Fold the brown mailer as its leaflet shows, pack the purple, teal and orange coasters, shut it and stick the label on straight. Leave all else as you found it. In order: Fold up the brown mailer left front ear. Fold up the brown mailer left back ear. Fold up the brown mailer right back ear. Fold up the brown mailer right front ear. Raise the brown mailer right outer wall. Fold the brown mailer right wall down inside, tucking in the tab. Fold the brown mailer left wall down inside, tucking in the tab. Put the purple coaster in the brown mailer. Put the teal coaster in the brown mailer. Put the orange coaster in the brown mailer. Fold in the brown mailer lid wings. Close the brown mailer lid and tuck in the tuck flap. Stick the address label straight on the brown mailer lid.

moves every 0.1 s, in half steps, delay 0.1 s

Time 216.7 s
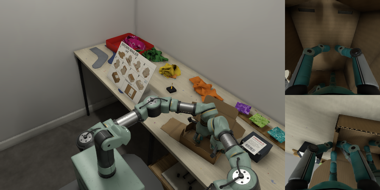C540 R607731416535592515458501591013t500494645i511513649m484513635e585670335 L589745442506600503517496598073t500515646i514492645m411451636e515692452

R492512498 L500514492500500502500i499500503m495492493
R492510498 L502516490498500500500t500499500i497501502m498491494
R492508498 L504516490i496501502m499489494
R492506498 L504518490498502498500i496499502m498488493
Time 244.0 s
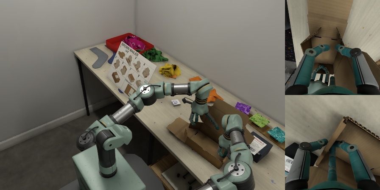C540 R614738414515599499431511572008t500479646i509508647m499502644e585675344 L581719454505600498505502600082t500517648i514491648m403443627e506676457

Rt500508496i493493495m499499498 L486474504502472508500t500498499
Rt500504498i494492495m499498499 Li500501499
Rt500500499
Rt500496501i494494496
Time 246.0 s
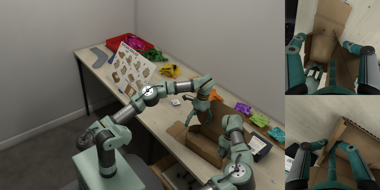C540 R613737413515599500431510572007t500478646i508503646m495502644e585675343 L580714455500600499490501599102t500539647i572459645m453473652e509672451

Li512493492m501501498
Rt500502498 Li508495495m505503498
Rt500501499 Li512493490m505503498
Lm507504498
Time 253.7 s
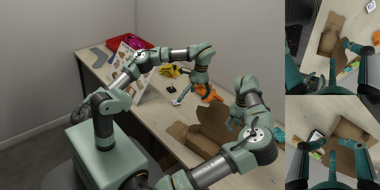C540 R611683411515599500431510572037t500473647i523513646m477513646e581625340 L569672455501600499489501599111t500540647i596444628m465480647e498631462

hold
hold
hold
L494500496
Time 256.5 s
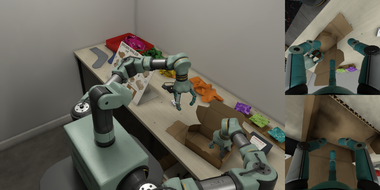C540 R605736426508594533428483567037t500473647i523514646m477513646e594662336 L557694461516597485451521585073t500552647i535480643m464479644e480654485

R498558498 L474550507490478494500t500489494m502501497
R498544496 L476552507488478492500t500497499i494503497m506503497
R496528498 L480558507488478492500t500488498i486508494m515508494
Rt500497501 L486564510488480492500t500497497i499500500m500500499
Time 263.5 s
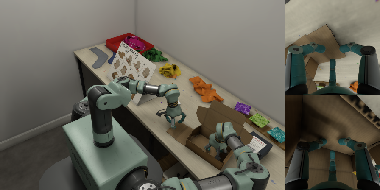C540 R604744430509594533427483566037t500474646i522514646m477513646e593669340 L554742469519598492430520568041t500528633i525486632m475486632e472687486

R492520500t500500502i502496501
Rt500498502i503495501
Rt500496502i504494501
Rt500495502i505495501 L498502500
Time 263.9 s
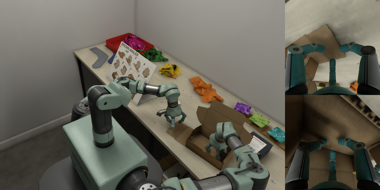C540 R604743430509594533427484567035t500475647i522513647m477513646e593669340 L555742469519598492430520568041t500528633i525486632m475486632e472687486

hold
L498502500
Rt500499499i501504500
Ri501507500
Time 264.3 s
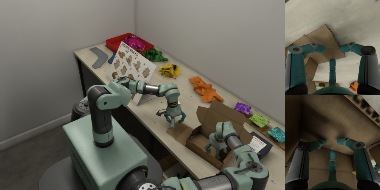C540 R604743430509594533427484567036t500474647i522510646m477513646e593669341 L554742469519598492429520568041t500528633i525486632m475486632e472687486

Ri502509500 L498500498
Ri503510501 L498502498
Rt500497503i506508503 L496514498
Rt500495504i507503503 L496528496500498500500
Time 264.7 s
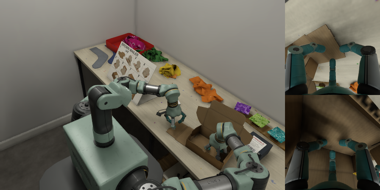C540 R604744430509594533427484567037t500476644i521518645m477513646e593669341 L555742469519598492430520568041t500528633i525486632m475486632e472687486

L496538496
L498534496
L504522492
L510510488
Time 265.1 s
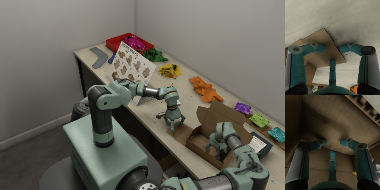C540 R604744430509594533427484567038t500475646i523519647m477513646e593669341 L554747469519598492429520567041t500528633i525486632m475486632e472690486

L515504482
L517504483
L510504486
hold
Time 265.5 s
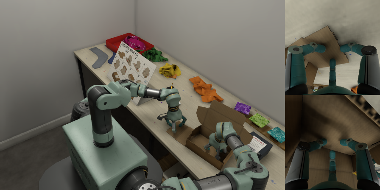C540 R604743430509594533427484567039t500475646i523519647m477513646e593669341 L556748467519598492429519567042t500531633i525486632m475486632e474691485

L504506492498500498500t500496499
L504504492496500496500
L502502494488502488500t500495499
L502498494479502477500t500494499
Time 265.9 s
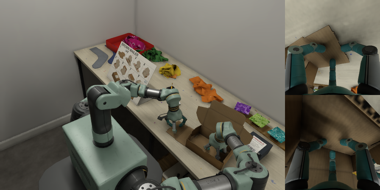C540 R604743430509594533427484567039t500474647i523518647m477513646e592669341 L556748467520598491428520567043t500532633i525486632m475486632e474691484

L500496496471502469500t500493499
L500494496469502465500
L500494496469504465500t500492499
L500492494469504467500t500492499
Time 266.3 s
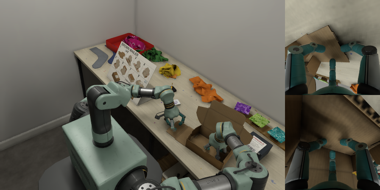C540 R604743430509594533427484567039t500474647i523518647m477513646e592669341 L556745467535591477434541563042t500530633i525486632m475486632e465696486

L500490494471502469500
L502488492475502473500
L508482488
L513474482
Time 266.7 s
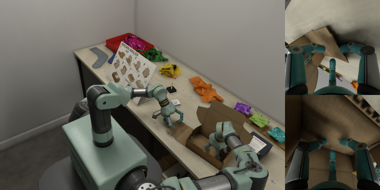C540 R604743430509594533427484567039t500474647i523518647m477513646e592669341 L555743467548580464443560556040t500528632i525486632m475486632e456702486

L521462475500502498500
L527458469506502504500
L533460463510500508500
L535468461510500510500t500498501
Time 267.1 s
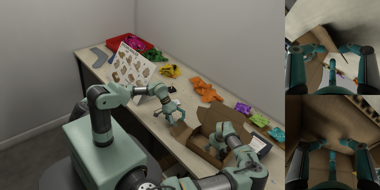C540 R604743430509594533427484567039t500474647i523518647m477513646e593669341 L558736465548580465443559557038t500525631i525486632m475486632e457700486

L525478473506500508500t500500501
Rt500498500i499492499 Lt500501501
Rt500497500i499487499 Lt500502501
Rt500496500i498483498 L498500498500500500500t500502500
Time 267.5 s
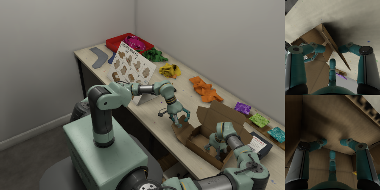C540 R604744430509594533427484567038t500475646i523518647m477513646e593669341 L562733461545583467440555559039t500525633i525486632m475486632e465696486

Rt500496501i499484498 Lt500502500
Rt500496502i502489500
Rt500497503i505499502
L490502506504500504500t500506502i506496505m494496505
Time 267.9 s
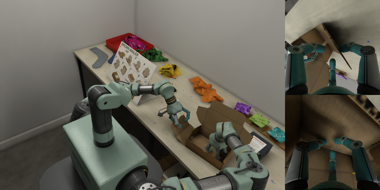C540 R604744430509594533427484566033t500474645i520501644m477513646e593669341 L562733461545583467440555559041t500528633i525486632m475486632e465696486

L471506523510500510500t500512507i509495508m491495508
L459520535515500517500t500514507
L463544533515498517500t500509504
L486558512514498514500m499499501
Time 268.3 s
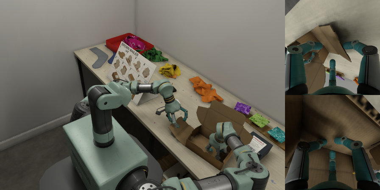C540 R604744430509594533427484567032t500475646i520502645m477513646e593669341 L557734465539588473437547562061t500541640i533481640m467482640e463694487

L515550482t500497499
L537528461506500506500
L548510452t500495499
L552502450504500504500t500498500
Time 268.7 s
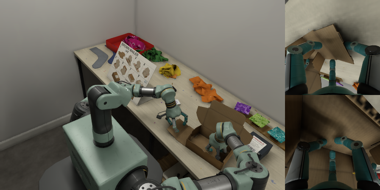C540 R604744430509594533427484567033t500475646i520502645m477513646e593669341 L560742463535591477434541563061t500539640i533481640m467481640e467695486

L550500452504500504500t500500501
L550498452506500506500
L546492454506500506500
L542482455502500502500
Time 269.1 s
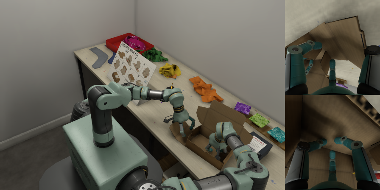C540 R604744430509594533427484567033t500475646i520502645m477513646e593669341 L567742456532592479433538564062t500540640i533481640m467481640e478694482

L535464463492502492500t500493499
L527454469485502481500t500491499
L523446473479502475500t500492499
Rt500499501i504518502 L525450471479500475500t500494499i500499500
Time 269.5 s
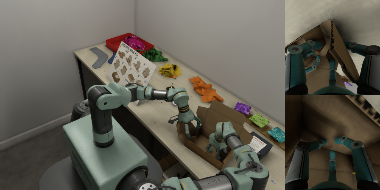C540 R604744430509594533427484567033t500474646i521503645m477513646e592669341 L574735450536590476435543563061t500540641i533482640m467481640e484692479

Rt500498501i505519502 L533458467481500479500
Rt500497501i506519502 L521462477486500486500
Rt500495502i508518501 L486462510
Rt500493503i508510502 L453452540502500500500
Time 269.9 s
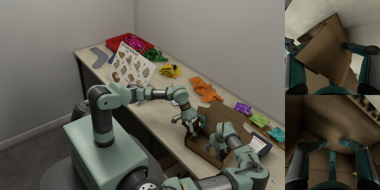C540 R604744430509594533427484567038t500476645i522519646m477513646e593669341 L579728445546582467441556558060t500537641i533481640m467481640e484695478

Rt500491504i508501503 L438438556508500508500t500498499
L438428554512500514500t500499499
L440426552511500516500t500500499
L438448556508500510500t500502500
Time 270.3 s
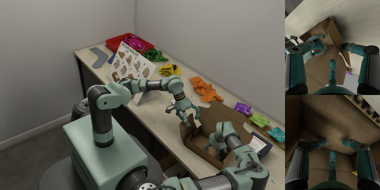C540 R603743430509594533427484566043t500473647i525524647m477513646e593669341 L569717454542586470438551560058t500535640i533481640m467481640e477688484

L432486564496500496500t500503501
Rt500501499 L424522569486502486500
Rt500502499 L419542573481502479500
L432538562483502481500t500501500
